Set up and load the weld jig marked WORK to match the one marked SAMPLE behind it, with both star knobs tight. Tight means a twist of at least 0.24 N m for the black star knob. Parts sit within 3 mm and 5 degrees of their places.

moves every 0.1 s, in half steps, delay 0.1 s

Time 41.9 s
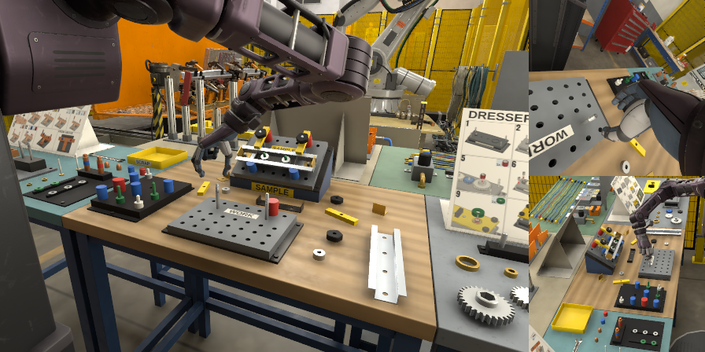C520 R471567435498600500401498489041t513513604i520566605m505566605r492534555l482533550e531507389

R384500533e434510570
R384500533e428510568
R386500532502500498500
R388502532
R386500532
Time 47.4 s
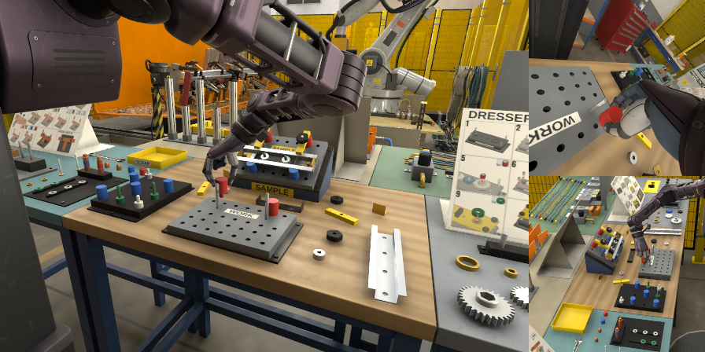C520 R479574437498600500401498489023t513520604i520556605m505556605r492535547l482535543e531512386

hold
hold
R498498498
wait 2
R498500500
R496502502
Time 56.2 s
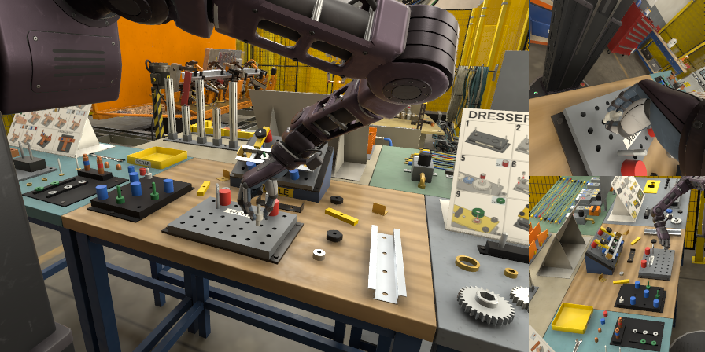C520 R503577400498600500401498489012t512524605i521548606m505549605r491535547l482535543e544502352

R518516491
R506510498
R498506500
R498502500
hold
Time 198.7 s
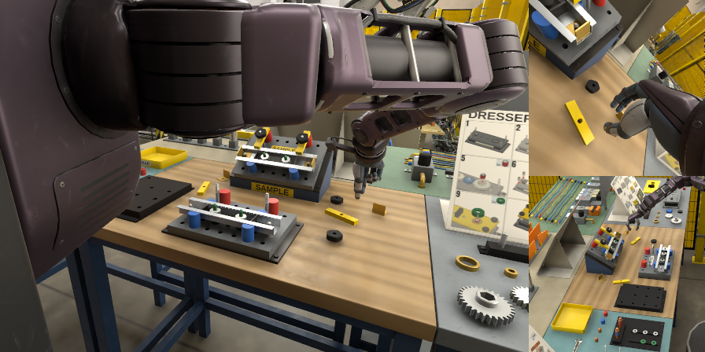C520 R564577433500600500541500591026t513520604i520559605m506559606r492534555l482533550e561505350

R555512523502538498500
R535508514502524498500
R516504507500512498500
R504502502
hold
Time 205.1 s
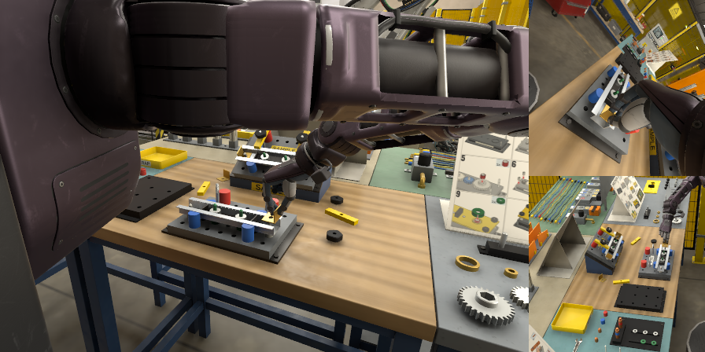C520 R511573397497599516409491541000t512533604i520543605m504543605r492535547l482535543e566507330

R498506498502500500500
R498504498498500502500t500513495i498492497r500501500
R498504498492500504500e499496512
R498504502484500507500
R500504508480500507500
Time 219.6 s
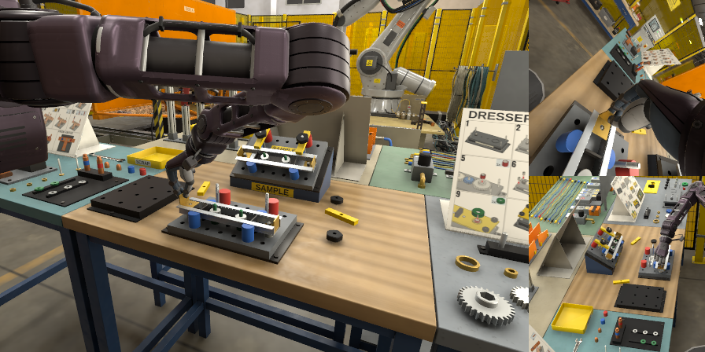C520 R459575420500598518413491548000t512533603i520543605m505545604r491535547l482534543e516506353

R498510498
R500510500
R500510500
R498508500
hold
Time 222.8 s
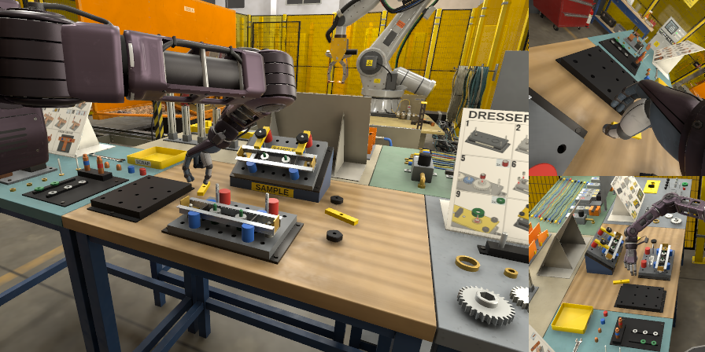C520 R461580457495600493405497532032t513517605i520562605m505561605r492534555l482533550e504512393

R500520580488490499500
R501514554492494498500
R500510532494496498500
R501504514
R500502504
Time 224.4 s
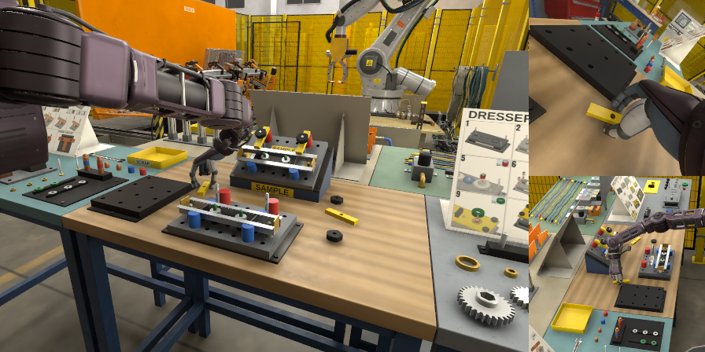C520 R461591472496599484404501528032t513517605i520562605m505561605r492534555l482533550e481525414

hold
R498500498
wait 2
Rt500505500i500495500m500495500
hold
Rt500505500i500495500m500495500
Rt499505500i500494500m500495500
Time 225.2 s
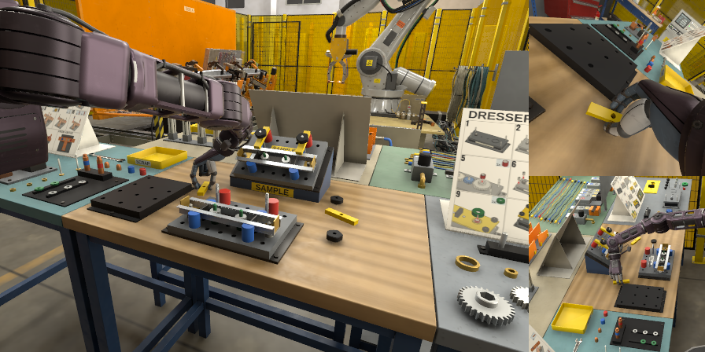C520 R461591472496599484404501528024t513521605i520557605m505557605r492534555l482533550e481525414

Rt499505500i500495500m500495500
Rt500505500i500494500m500497500
Rt500501500i500494500m500501500
Rt500502499i500497499m500499499
Rt501511497i499496498m500494498r500500499l500500499
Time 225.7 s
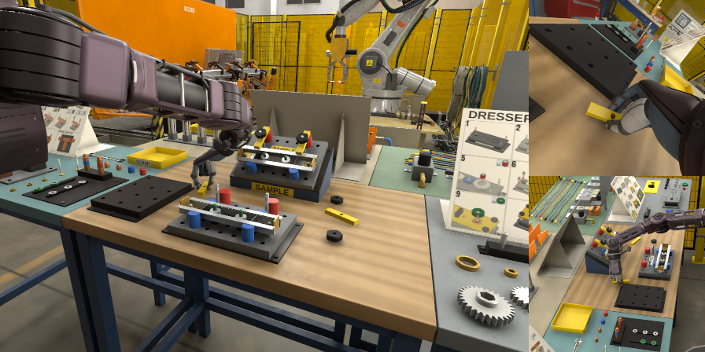C520 R461591472496599484404501528016t512524605i520551606m505555606r492534555l482533550e481525414

Rt502521493i498492497m499490497r500500497l500500498
R498496498t503526490i498489496m499488495
R498480496500502500500l501500498
R500460492i498487495m500488495r500500498l501501498e529466488
R507438474500504500500r500500498
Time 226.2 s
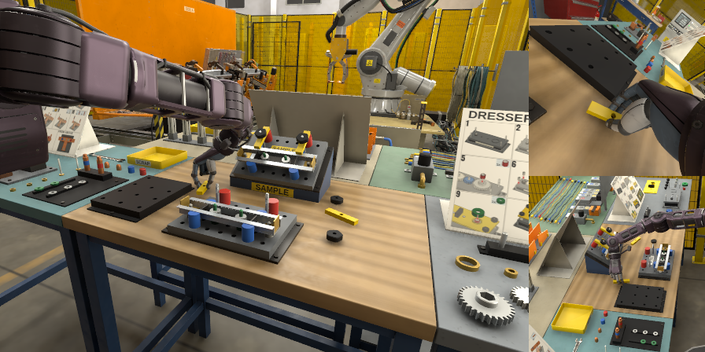C520 R461590472496599484404501528013t512527604i520551606m505553605r492534552l482533548e482525414

R515428453500508500500r500500498l500500498
R526430428500512500500
R531438412500516502500r500500498l500500498
R535448402500518502500e582452395
R535454402498518502500e568460394
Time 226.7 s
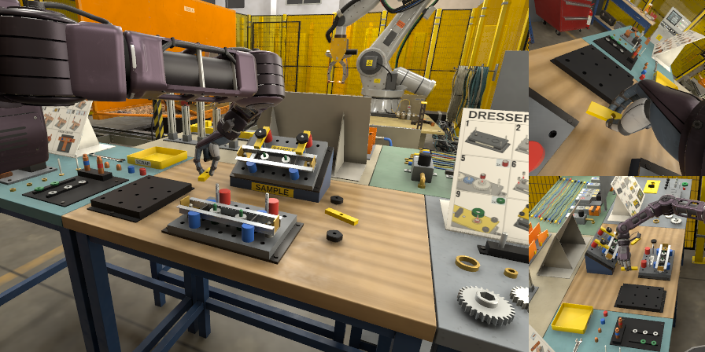C520 R467575458495599485407501537013t512527604i520551605m506553605r492534549l482533545e500512399

R535458402498518502500r500501498l500501499e558462391
R533462404498516502500
R531468412500514502500
R526476424500512500500
R517494447498510500500r499501499l500501499
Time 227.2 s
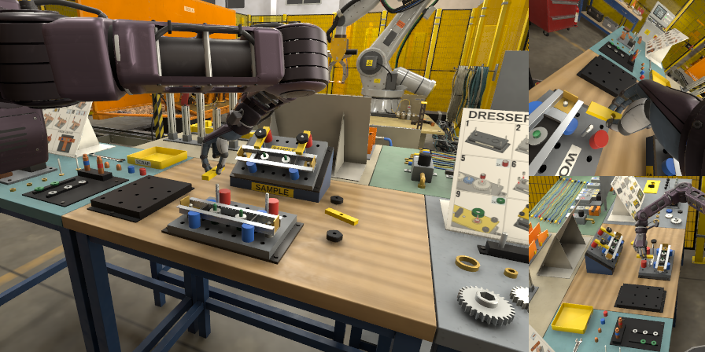C520 R475566435492599486413499549013t512527604i520551605m506553605r492535547l482534544e513504373

R510508467498506500500
R503514486
R502510494
hold
R498502500
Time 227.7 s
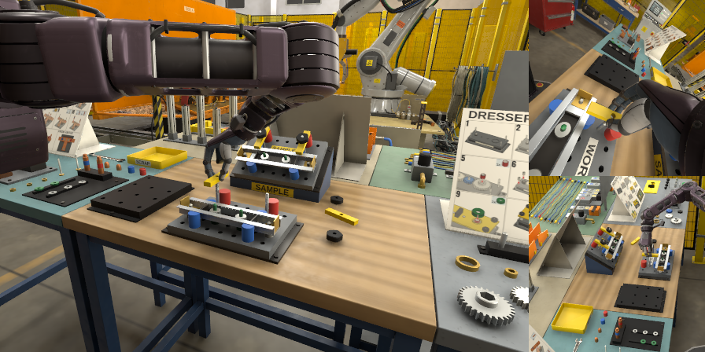C520 R477567429491599486415500552013t512527604i520551605m506553605r491536547l482535543e515504364

hold
hold
hold
R498498500500502500500
R498502500502506500500
R498504500502508500500
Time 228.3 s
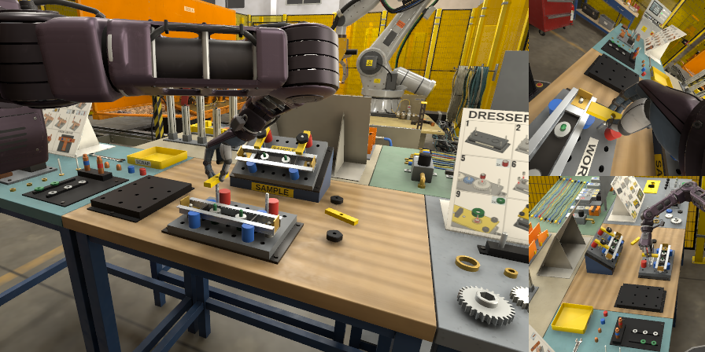C520 R477568430491599486415500553013t512527604i520551605m506553605r491536547l482535543e515505364

R498506498
R498506500
R498506500
R498506500
R498508498
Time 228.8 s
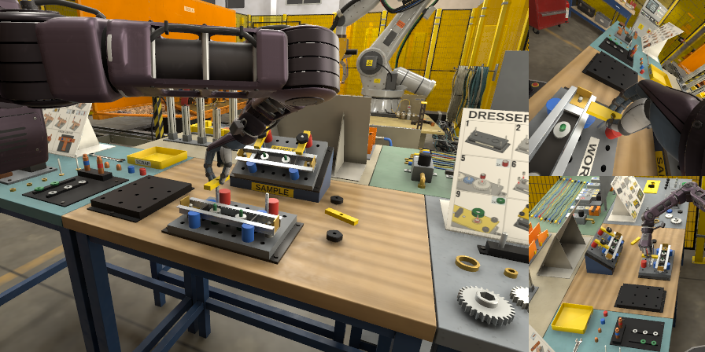C520 R477569430490599487417499556013t512527604i520551605m506553605r491536547l482535543e515505364

R498510498
R498512500t504524490r500501500
R498512500
R498510500
R498510500
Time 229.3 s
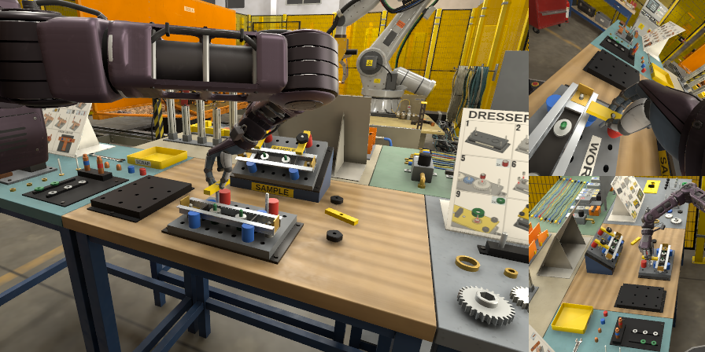C520 R477572430490599487417499555013t513527604i521551605m506553605r491536547l482535543e515507364

R498510500
R498510498
R498510498
R498512498
R498512500e498500508
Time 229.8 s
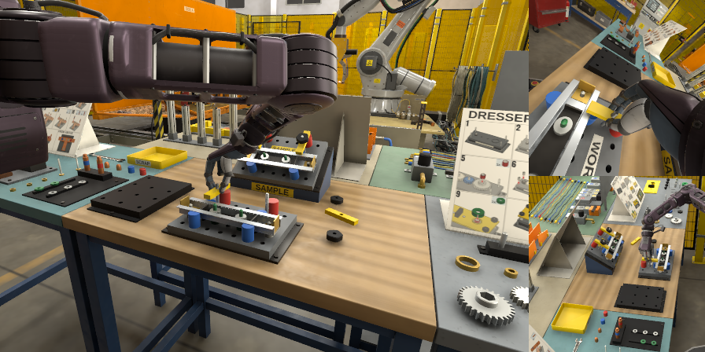C520 R477575430490599487417499555013t513527604i521551605m506553605r491536547l482535543e515508365

R498498500e500498500
Re500504498
hold
hold
hold
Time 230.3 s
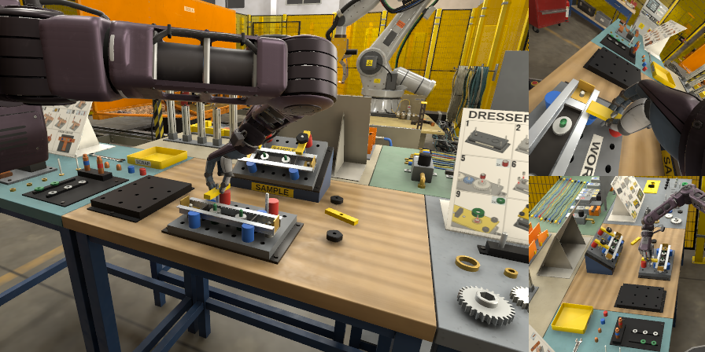C520 R477575430490599487417499556013t513527604i521551605m506553605r491536547l482535543e515508365

hold
hold
R498502498
R498504498
R498508498
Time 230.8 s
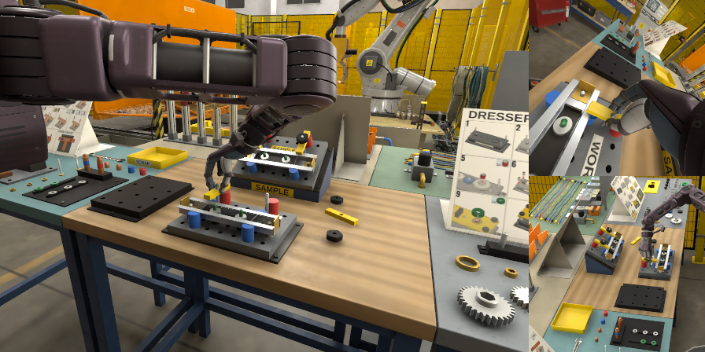C520 R477575430490599487417499555013t513527604i521551605m506553605r491536547l482535543e515508365

R498508500
R498506498
R498502498
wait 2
R498500498t501517494i498491497m499492497
Rt500505499i499497499m500498499
Rt500499500i500501500m500501500
Rt500497500i500503500m500503500
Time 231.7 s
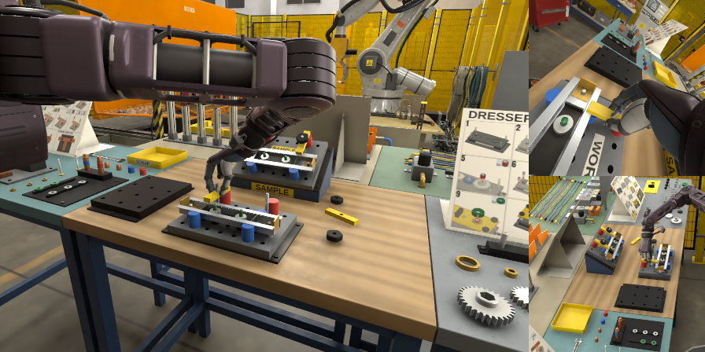C520 R477577430490599487417499555014t513526605i520551606m506553605r491536547l482535543e515509365

Rt500495500i500506500m500505500
R498500500t500493500i500508500m500507500r500500501l500500502
Rt500495500i500506500m500504500r500498505l501498504
Rt500498500i500502500m499501500r500499504l501498505
Rr500498505l500499503
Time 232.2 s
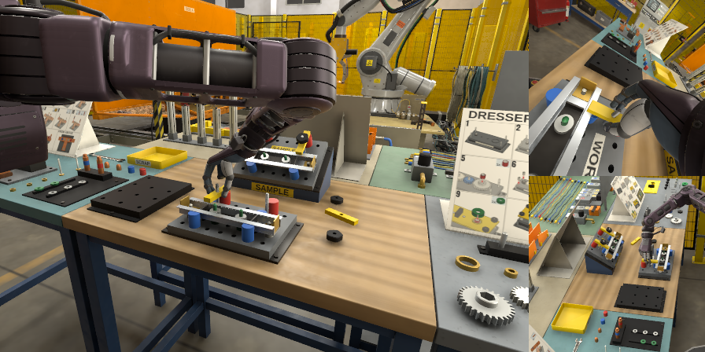C520 R477577430490599487417499555029t513519605i520560606m506561605r491536549l482535545e515509365

Rr500499504
Rr500499503l500500501
Rl500500501
R498496500r500500501l500500501
R498482500r500500501l500500501
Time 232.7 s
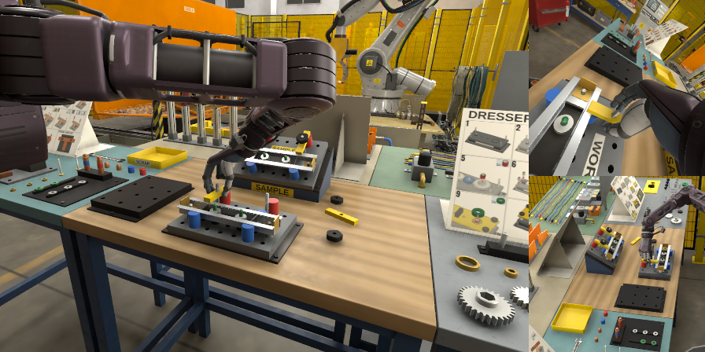C520 R477577430490599487417499555028t513519605i520560606m505560605r491534555l482534548e515509365

R498466500
R498452498
R496446498
R496452500
R496466500
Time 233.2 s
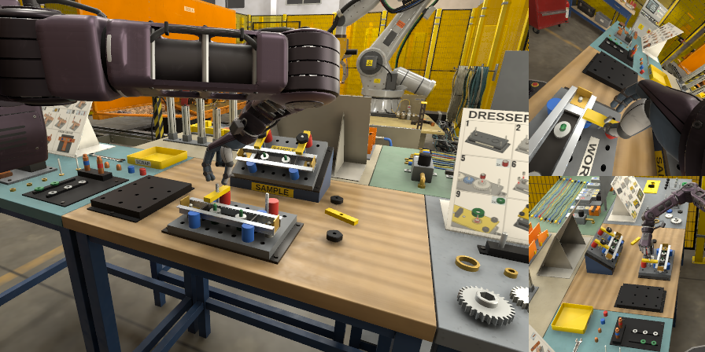C520 R477568430490599487417499556028t513519605i520560606m505560605r491534555l481534549e515506363

R498482500
hold
hold
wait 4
R496500500
hold
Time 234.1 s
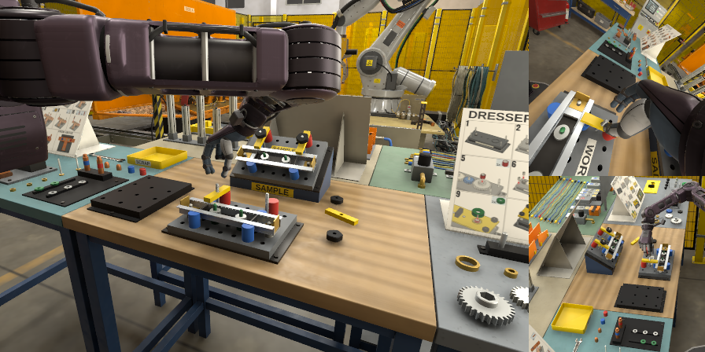C520 R477565430490599487417499556028t513519605i520560606m505560605r491534555l481534549e515505362

hold
hold
B500499500
B497491500
B493478500
B489465499
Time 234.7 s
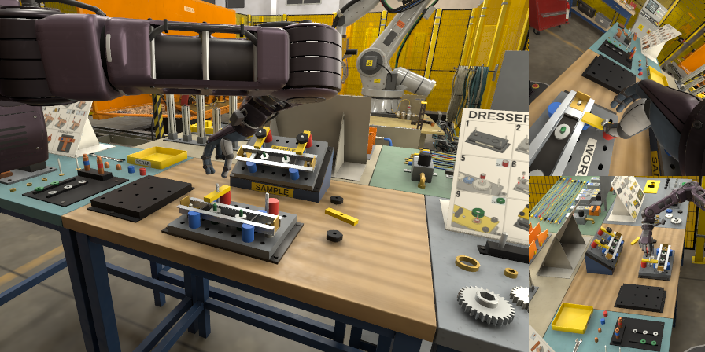C520 R478565429491599487417500555028t513519605i520560606m505560605r491534555l481534549e516505362

B486456499
B484452499
B485454499
B487461499
R492498504 B491473500
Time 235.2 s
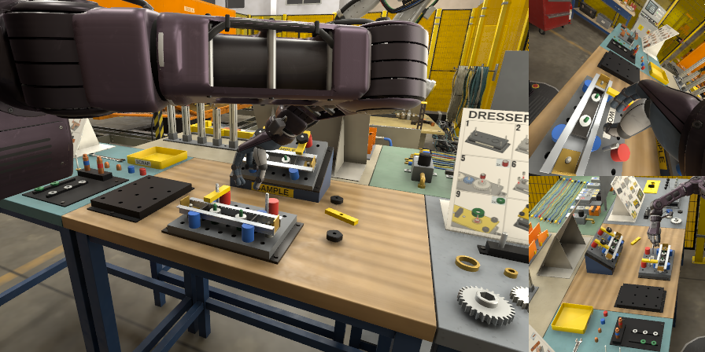C520 R498565412490599487417499556028t513519605i520560606m505560605r491534555l481534549e533505346

B496487500
hold
hold
R498500502
hold
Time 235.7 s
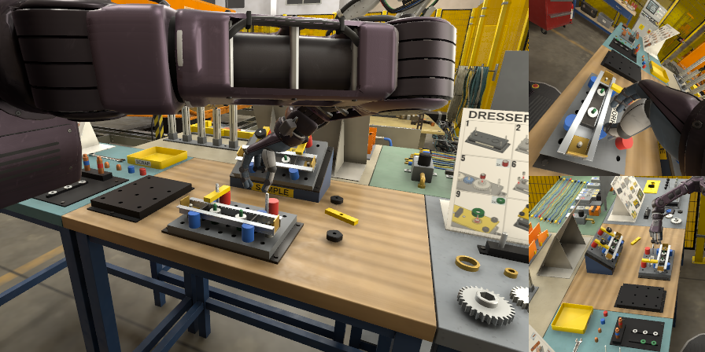C520 R500564409491599487417499556028t513519605i520560606m505560605r491534555l481534549e539505341

hold
hold
hold
R508496506500512500500
R525496511502526498500
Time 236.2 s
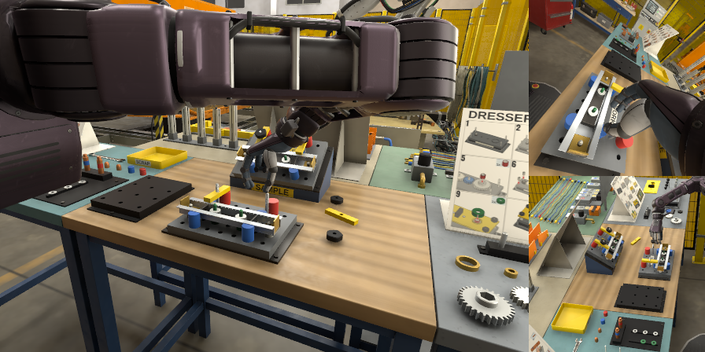C520 R501565409490599487417499556028t513519605i520560606m505560605r491534555l481534549e539505341

R543504518504544496500
R551516521504554496500
R557522525504562496500
R562526527504564494500
R562526527504566494500
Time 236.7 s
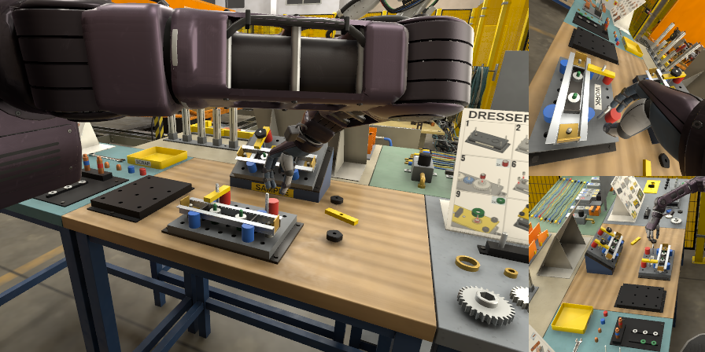C520 R513567414489599494446499584028t513519605i520560606m505560605r491534555l481534549e539505336

R562526527504566492500e502492498
R562526527502566492500
R562524529502566492500
R564526528500568492500
R564526530500568492500
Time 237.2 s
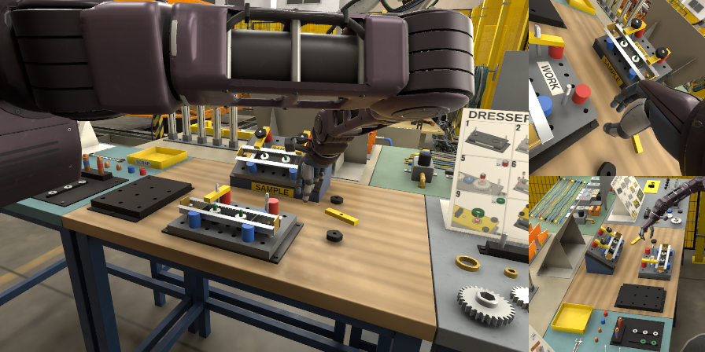C520 R529574421492600500498500600028t513519605i520560606m505560605r491534555l481534549e539504336

R564526528500566492500
R562526531500566492500
R562526529498566492500
R560524529498564492500
R551520525498556494500e489514551
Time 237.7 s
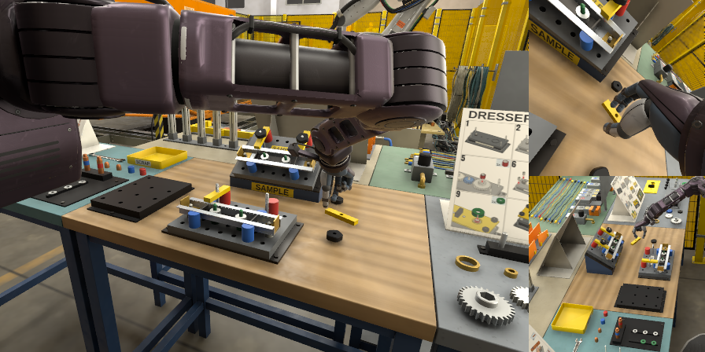C520 R544581427497600501551501586028t513519605i520560606m505560605r491534555l481534549e538508344

R539516520498544494500e489508547
R527508513498530496500
R514504507500518496500
R506502504500510498500
R500500500
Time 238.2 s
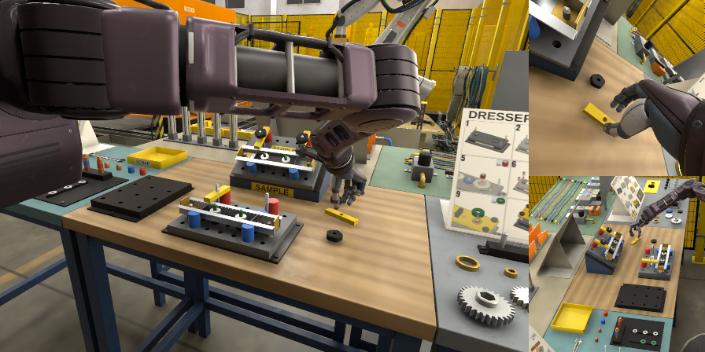C520 R552584431500600500573500568028t513519605i520560606m505560605r491534555l481534549e536511353

hold
hold
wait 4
R498512498500498500500
R498524498
R498532500500498500500
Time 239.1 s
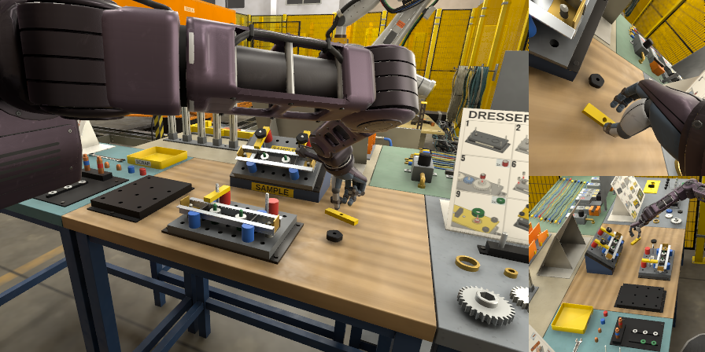C520 R553585431500600500574500567028t513519605i520560606m505560605r491534555l481534549e536511353

R498530500
R496522500
R498514498
hold
hold
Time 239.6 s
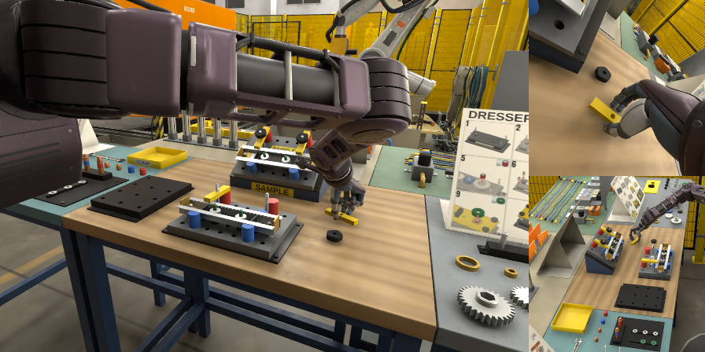C520 R553591431500600500573500568028t513519605i520560606m505560605r491534555l481534549e535515355

hold
Rt500506500i500494500m500495500l501499501
hold
Rt500506500i500493500m500495500
Rt500505500i499493500m500495500
Rt500505500i500495500m500495500
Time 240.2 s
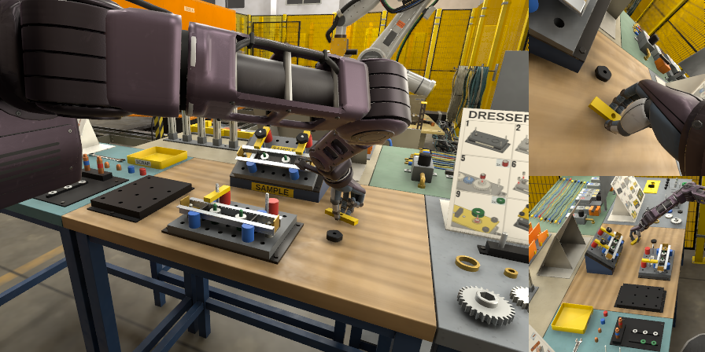C520 R553591431500600500573500568018t513524605i520554606m505555605r492534555l482533550e535515355

Rt500500499i499499499m500495500
Rt500507498i499494498m500498499
Rt501517495i498490497m500494497r500500498l500500498
Rt502525491i498487496m500491495
Rt503526490i498486495m499490495r500500497l501500498
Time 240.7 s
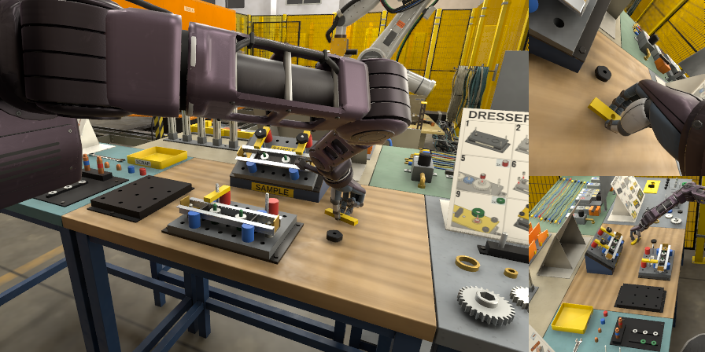C520 R553591431500600500573500568014t513525605i520551606m505552605r492534555l482533550e535515355

R496496500500498500500m499489495l501501498
R492478498500494500500r500500498
R486460495500486500500r500500498l500500498
R471450490500468500500r500500498l500500498
R457454486500452500500
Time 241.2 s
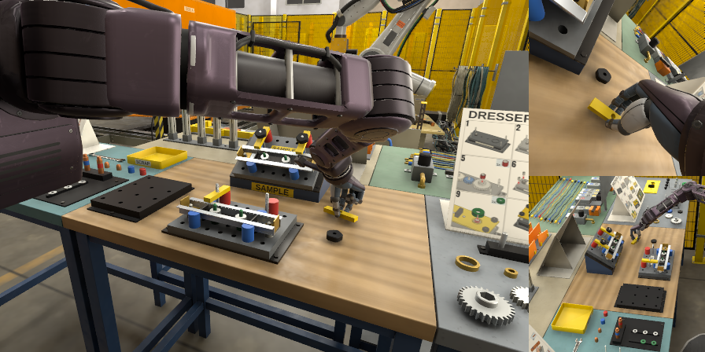C520 R552588431500600500571500571013t513526605i521551606m505551605r492533552l482533546e536513353

R449460485502440500500r500500498l500500498e512470461
R445462483502436500500
R445464483500436500500
R445464483500434500500r500501499l500501499
R445466483500434502500
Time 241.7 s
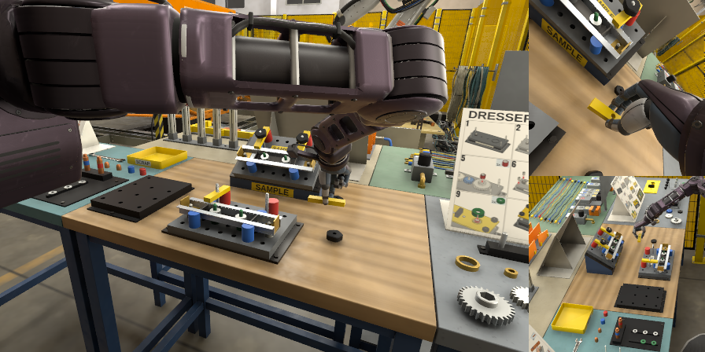C520 R541579427501600501531499595013t513526605i521551606m505551605r492533549l482533544e539506344

R445466483500434502500
R443464483500434502500
R443464483500434500500t504526489r500501499l500501499
R443464483500434500500
R443464483500434502500
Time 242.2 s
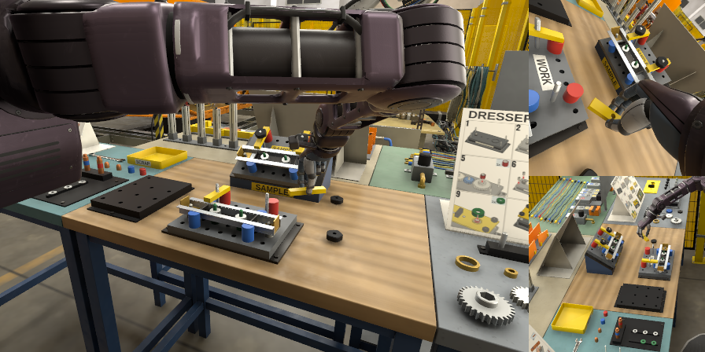C520 R528571423500600501477499597012t513526605i521551606m505551605r492534548l482535543e539503339

R445466483500434502500
R443466483500432502500i496485495r499501499
R443468483500434502500
R445472485500436502500
R449490485500440500500
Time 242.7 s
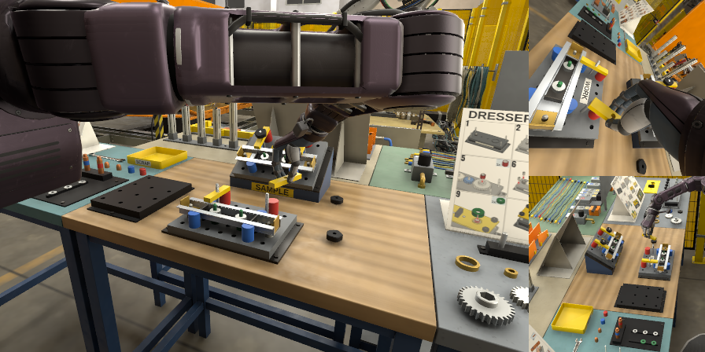C520 R515563419499600501429499571012t513527605i519551607m505552605r491536547l482535542e539503340

R455508486500448500500
R469524492498464500500e496504528
R482532495498480500500e497502520
R492526498
R496518498
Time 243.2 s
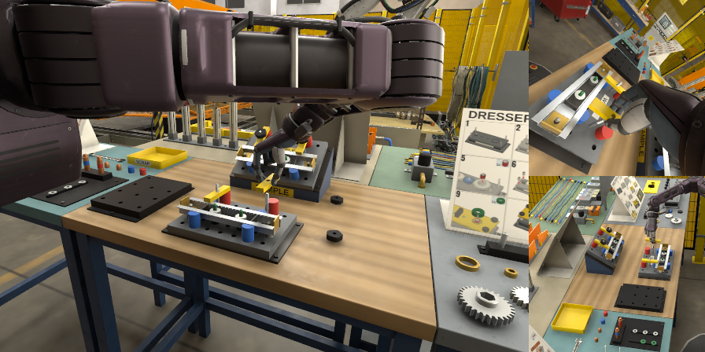C520 R506565417499600501409499540012t513527605i519551607m505552605r491536547l481535542e538505347

hold
hold
hold
Rt503525490i498484493
R498500500500502502500
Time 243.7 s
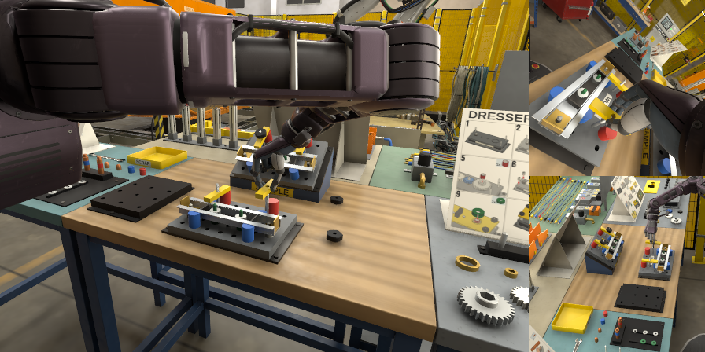C520 R506568417499600501408499540012t513527605i519551607m505552605r491536547l481535542e538505347

R498502498
R500504498
R498504498
R498506500
R498506500498500500500
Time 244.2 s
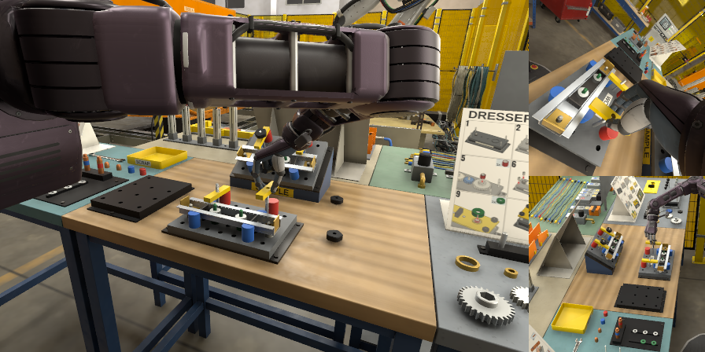C520 R506569417498600501409498541012t513526605i519551606m505551605r491536547l481535542e538506347

R498508500
R498510500
R498512500
R498510498
R496510498
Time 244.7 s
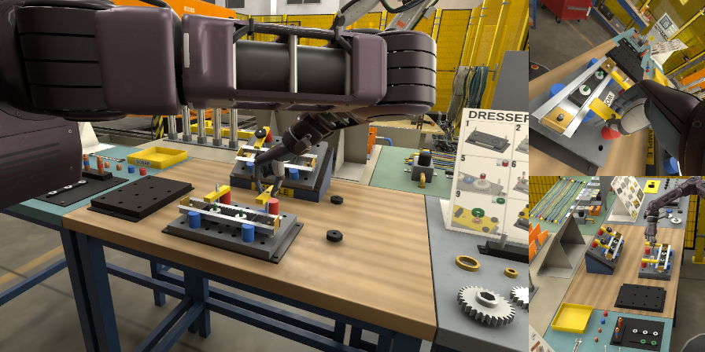C520 R506572417498600500409498541012t513526605i519551606m505551605r491536547l481535542e538507348

R496510498
R498510500t502525490i499485494
R498510500
R498510500
R498510498
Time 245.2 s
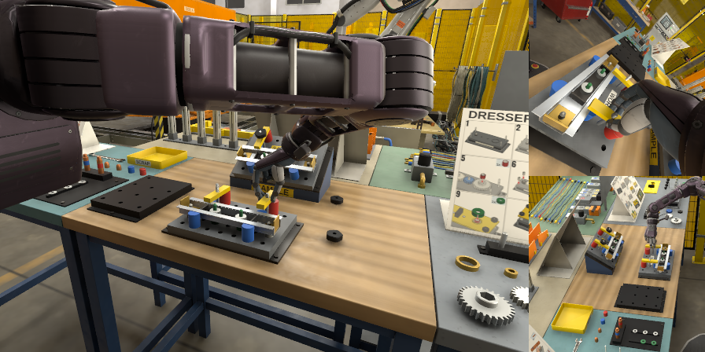C520 R506574417498600500409498541012t512526605i521550606m505552605r491536547l481535542e538509348

R498510498
R498510498
R498506500
R498502500
hold
